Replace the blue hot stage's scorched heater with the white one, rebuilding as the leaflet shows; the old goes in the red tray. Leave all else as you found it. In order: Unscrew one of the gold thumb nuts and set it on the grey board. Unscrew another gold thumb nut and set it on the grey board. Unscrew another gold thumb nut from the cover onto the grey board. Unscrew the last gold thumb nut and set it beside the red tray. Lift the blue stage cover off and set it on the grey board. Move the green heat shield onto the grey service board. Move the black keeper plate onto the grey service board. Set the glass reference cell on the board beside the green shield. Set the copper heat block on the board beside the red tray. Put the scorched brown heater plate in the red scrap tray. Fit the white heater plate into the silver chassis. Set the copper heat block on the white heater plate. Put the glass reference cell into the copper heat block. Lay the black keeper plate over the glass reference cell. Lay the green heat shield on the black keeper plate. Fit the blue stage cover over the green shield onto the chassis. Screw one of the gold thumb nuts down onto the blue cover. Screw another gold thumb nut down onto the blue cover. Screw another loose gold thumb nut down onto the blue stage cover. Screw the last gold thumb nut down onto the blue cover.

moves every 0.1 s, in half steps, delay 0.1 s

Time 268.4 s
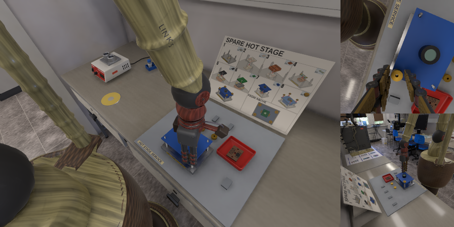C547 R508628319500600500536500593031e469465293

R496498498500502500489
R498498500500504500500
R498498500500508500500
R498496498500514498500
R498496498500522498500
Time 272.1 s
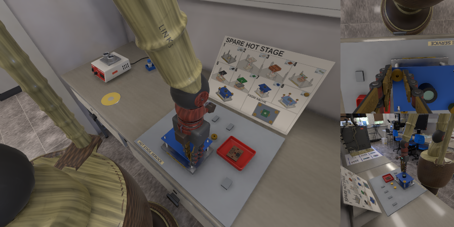C547 R508628319501600500429501570023e469465293

hold
R498496498500500500500
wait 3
R498496500500498500508
R498496500500496500500
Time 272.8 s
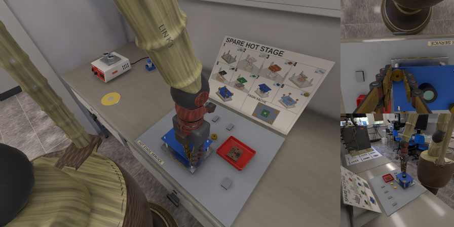C547 R508628319500600500429501570023e469465293

R496496500502490500500
R496496500502476500500
R498498498500456500500
R498498498500424500500
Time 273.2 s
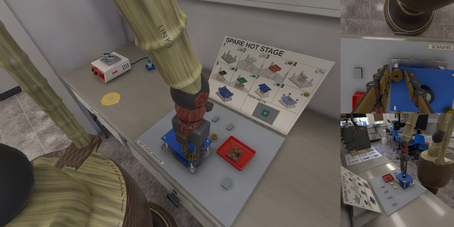C547 R508628319500600500420500560031e469465293

R498496498500396500500
R498496498500382500500
R496496498500380500500
R496498498500380500500
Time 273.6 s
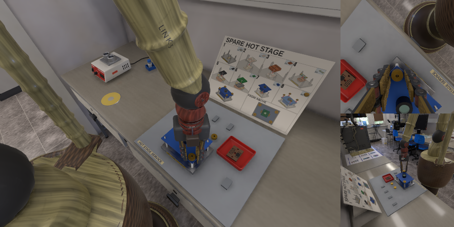C547 R508628319500600500401500487031e469465293

R498498498500380500500
R500496498500382500500
R498496498500382500500
R498496498500380500500
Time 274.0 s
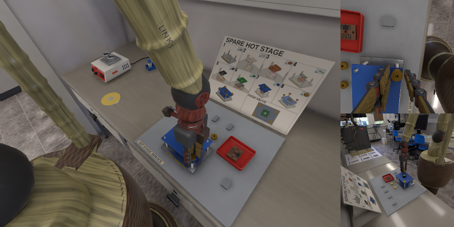C547 R508628318500600500448500414031e469465293

R498498498500380500500
R500498500500380500500
R498498500500380500500
R498496500500382500500
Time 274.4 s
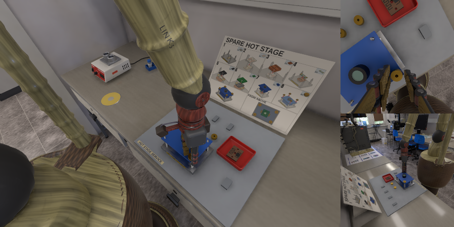C547 R508628318500600500535500406031e469465293

R498496498500382500500
R498496498500380500500
R498498500500380500500
R498498500502380500500
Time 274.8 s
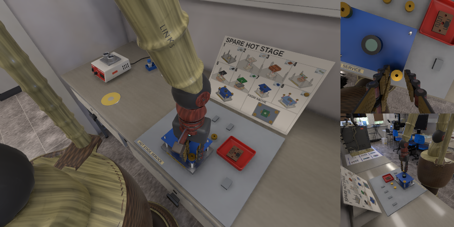C547 R508628318500600500595500469031e469465293

R498496500502380500500
R498496500500382498500
R496496500500382498500
R496498500500380500500
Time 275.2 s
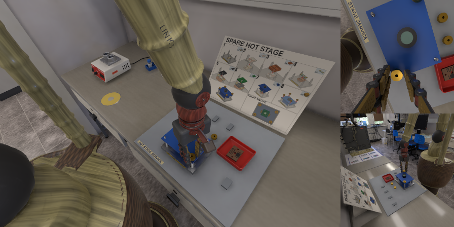C547 R508628319500600500584500555031e469465293

R498498498500388500500
R498496498500430500500
hold
hold
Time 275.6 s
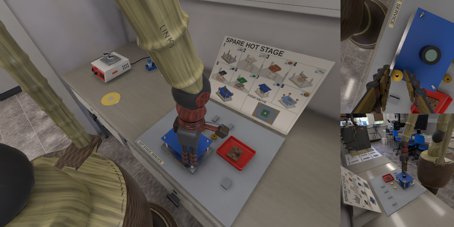C547 R508628319500600500533500594031e469465293

R498498500
R498498500500500500489
R498498498500502500500
R498496498500504498500
R498496498500508498500
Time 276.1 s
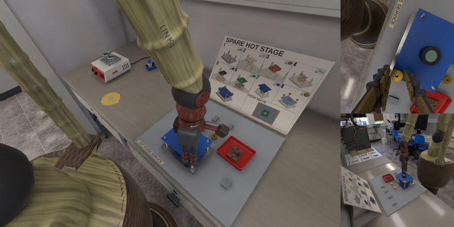C547 R508628319500600500534500594031e469465293

R498496500500514500500
R498498500500522500500
R498498498500536500500
R498498498500568500500
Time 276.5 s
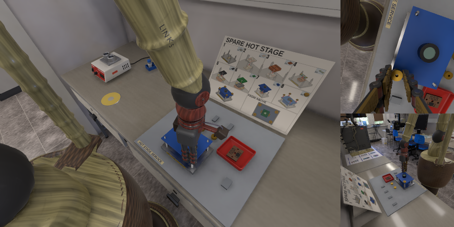C547 R508628319500600500544500590023e469465293

R498498498500600500500
R498498498500616500500
R498498498500620500500
R498498498500620500500
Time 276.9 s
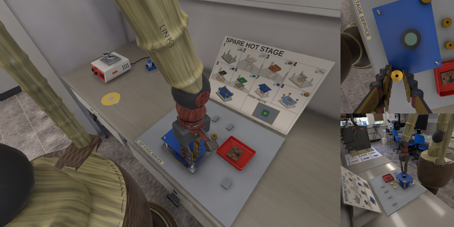C547 R508628319500600500590500544023e469465293

R498498498500618500500
R498498498500618500500
R498498498500618500500
R498498498500618500500
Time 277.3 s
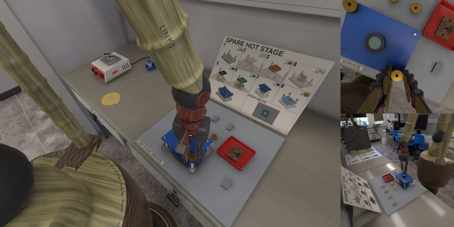C547 R508628318500600500590500457023e469465293

R498498498500620500500
R498498498500620498500
R498498498500618498500
R498498498500618500500
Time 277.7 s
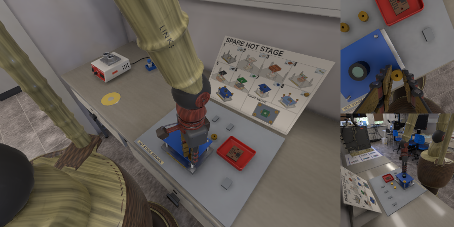C547 R508628318500600500523500403023e469465293

R498498498500618500500
R498498498500618500500
R498498498500620498500
R498498500500620498500
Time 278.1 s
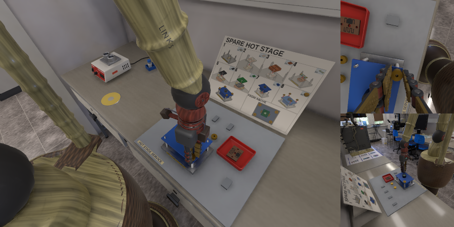C547 R508628318500600500439500421023e469465293

R498498500500618500500
R498498498500618500500
R498498498500618500500
R498498498500618500500
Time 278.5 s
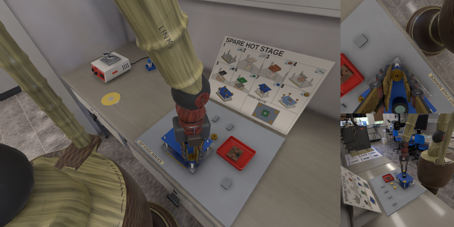C547 R508628319500600500400500498023e469465293

R498498498500610500500
R498498498498570500500
hold
R498498498500504498500
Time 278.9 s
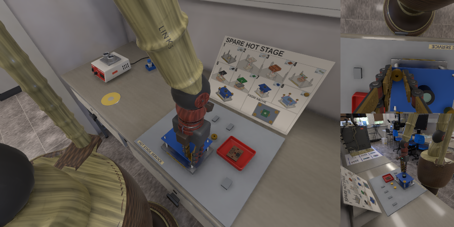C547 R508628319500600500425500566023e469465293

hold
hold
R498498498500496500508
R498498498500490500500
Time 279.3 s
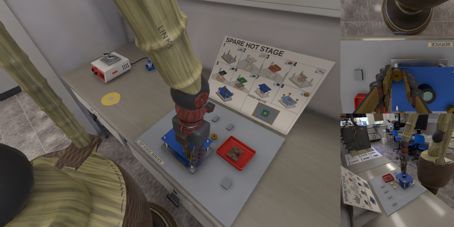C547 R508628319500600501426500567023e469465293

R498498498500476500500
R498498498500456500500
R498498498498428500500
R498496498498402500500
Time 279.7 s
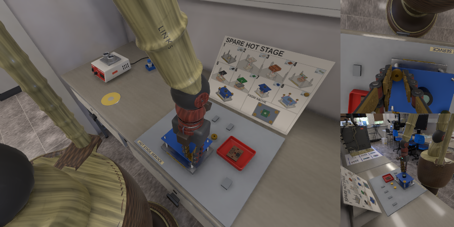C547 R508628319500600501415500553024e469465293

R496496500500392500500
R496496498502392500500
R496498498500392500500
R498496498500390500500
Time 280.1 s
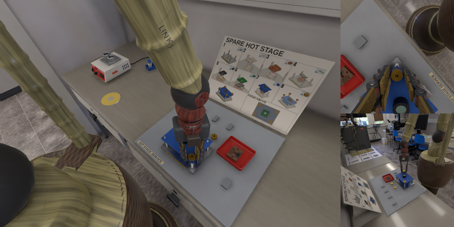C547 R508628319500600500402500479031e469465293

R498496498500390500500
R500496498500392500500
R498498498500392500500
R498498500500390500500
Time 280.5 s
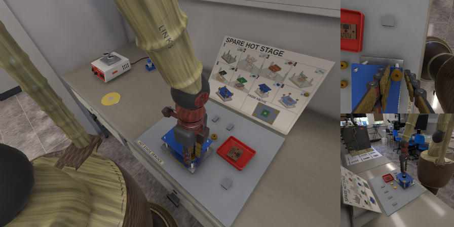C547 R508628318500600500448500414031e469465293

R498498500500390500500
R498496500500392500500
R498496498500392500500
R498496498500390500500
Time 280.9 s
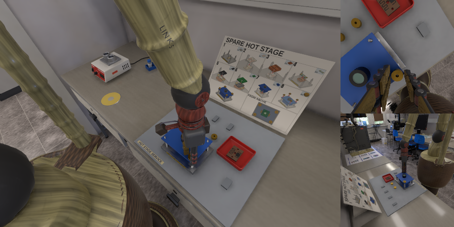C547 R508628319500600500528500404031e469465294

R498498498500390500500
R498498500500392500500
R500498500500392500500
R498496500500392500500
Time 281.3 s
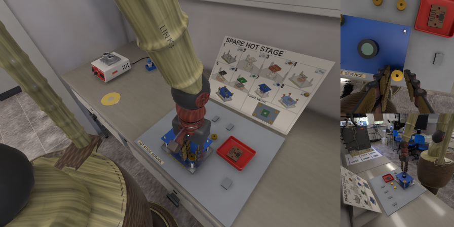C547 R508628319500600500589500455031e470465294

R498496500500390500500
R498496500500390500500
R498498498502392500500
R498498498502400500500
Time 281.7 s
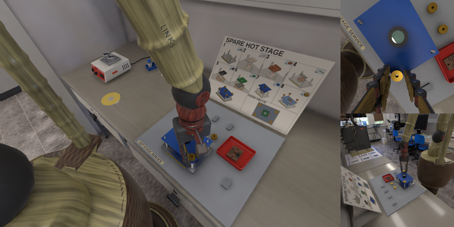C547 R508628319500600500594500535031e470465294

R496496498500436498500
R496496500500476498500
hold
hold
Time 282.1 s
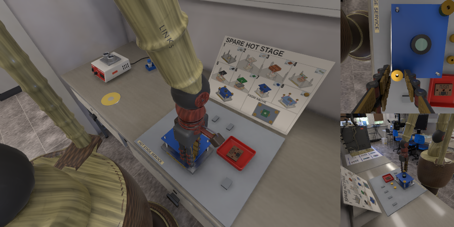C547 R508628319500600500566500575031e469465294

R500496498500504500488
R500496498500506500500
R498498500500508500500
R496498500500514500500
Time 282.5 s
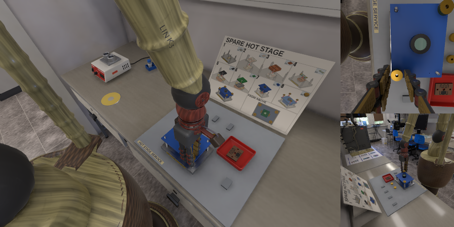C547 R508628319500600500568500573031e469465293

R496496498500522500500
R498496498500534500500
R498496500500566500500
R498496500500598500500
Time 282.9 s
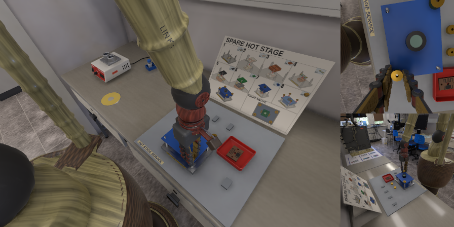C547 R508628319500600500580500561023e470465294

R498496498500612500500
R498496498500614500500
R498496498500614500500
R498496498500614500500
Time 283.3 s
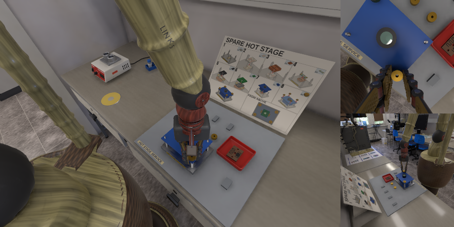C547 R508628319500600500599500487023e470465294

R498496498500614500500
R498496498500614500500
R498496498500614500500
R498496498500614500500
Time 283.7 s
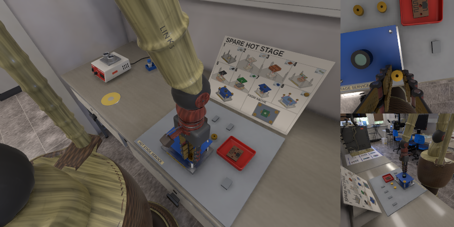C547 R508628319500600500555500416023e470465294

R498496498500614500500
R498496498500614500500
R498496498500614498500
R498496498500614498500
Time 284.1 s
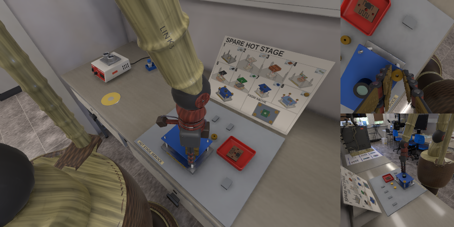C547 R508628319500600500472500404023e470465293

R498496498500614500500
R498496500500614500500
R498496498500616500500
R498496498500616500500
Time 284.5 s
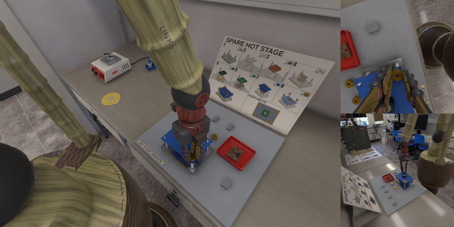C547 R508628319500600500409500458023e470465294

R498496498500616500500
R498496500500608498500
R498496500498568500500
R496498498500524500500
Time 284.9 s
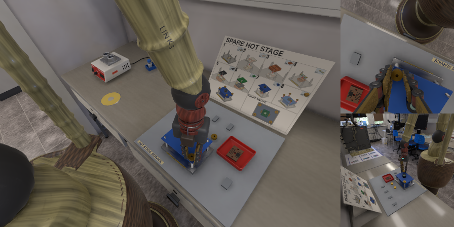C547 R508628319500600501408500539023e470465294

R496498498500504500500
hold
hold
R496498498500500500515
hold
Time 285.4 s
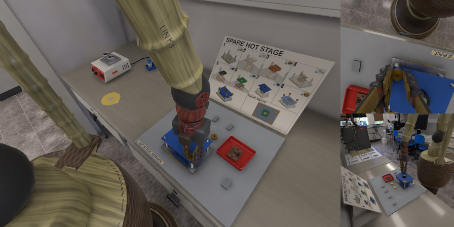C547 R508628319500600500413500549023e470465294

hold
hold
hold
hold
hold
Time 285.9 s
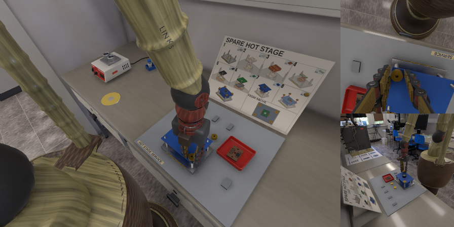C547 R508628319500600500413500549034e470465294

hold
R498492500500496500500
R498476500500478500500
R500460502500452500500
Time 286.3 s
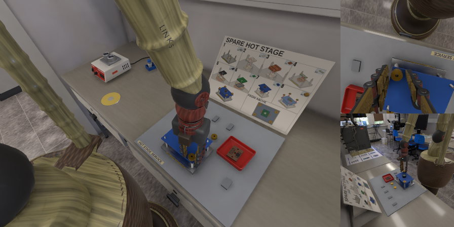C547 R508628319500600500411500546038e469465294

R507458509500422500500
R513468517500400500500
R527480534500392500500
R540490548500390500500
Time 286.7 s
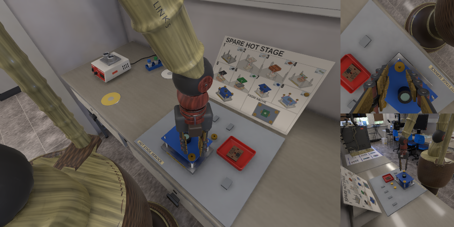C547 R510620322500600500401500485038e465461292

R549496560500388500500
R556498569500388500500
R558504571500388500500
R554512569502388500500
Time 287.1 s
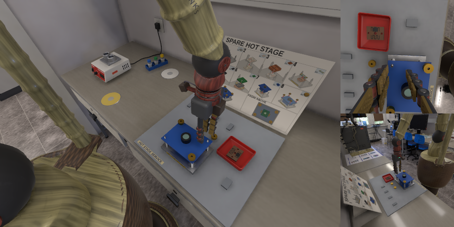C547 R522620336500600499445499417038e472465299

R547524560502390498500
R538538547502390498500
R525554532502388498500
R516564521502392498500
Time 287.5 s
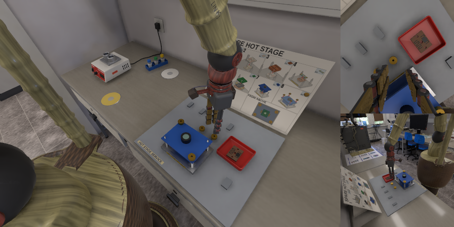C547 R532627349500600500525500403038e481473308

R507560511502412498500
R502548502502436498500
R498524498500466498500
hold
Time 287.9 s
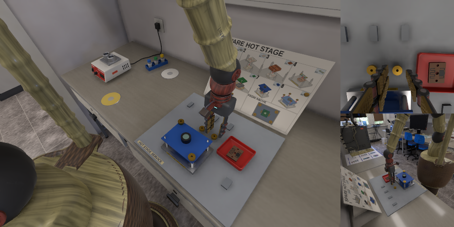C547 R534640351500600500575500434038e488482314

hold
hold
R498512500
R498528500
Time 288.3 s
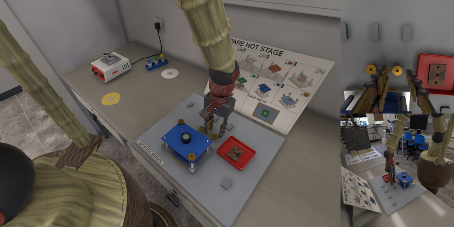C547 R534640351501600500576500435038e488483315

R498532498
R498524498
R498512498502500500500
hold
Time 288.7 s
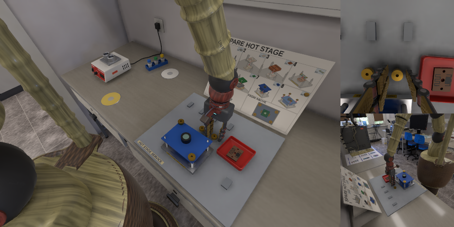C547 R534647351500600500576500435038e491487317

hold
hold
R498496500500500500479
hold
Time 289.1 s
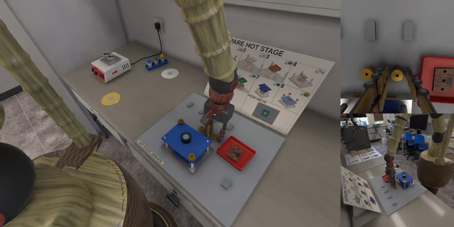C547 R534647351500600500576500435038e492488317

hold
hold
hold
hold
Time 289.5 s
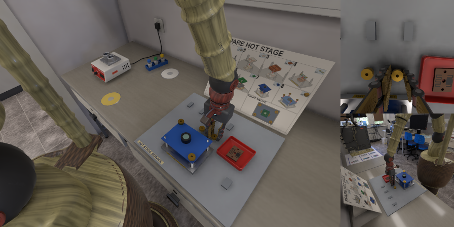C547 R534647351500600500576500435023e492488317

hold
hold
R498494500500496500500
R498484500500476500500
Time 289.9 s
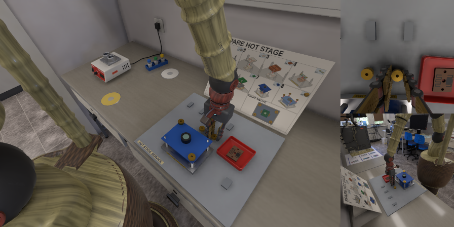C547 R534647351500600500576500435022e492488317

R498470498500452498500
R496450498500424498500
R494436496500400500500
R493422491500390500500
